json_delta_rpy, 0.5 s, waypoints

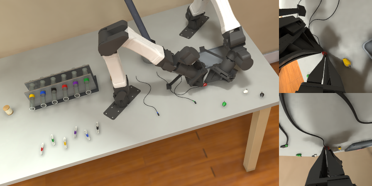R 316 -41 17, 45 54 -71, -76 65 1, 5. L 328 -9 23, -20 -60 -78, -6 80 -60, 4. Camera 829 -808 1126, -50 40 -77, 76 62 -17

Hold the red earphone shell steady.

{"right": {"position": {"x": -0.5, "y": 0.5, "z": -2.8}, "rotation": {"roll": 0.2, "pitch": 0.1, "yaw": 0.2}, "grip": 0.24}, "left": {"position": {"x": 1.1, "y": -0.4, "z": -2.9}, "rotation": {"roll": -0.2, "pitch": -0.4, "yaw": 0.0}, "grip": 0.25}}
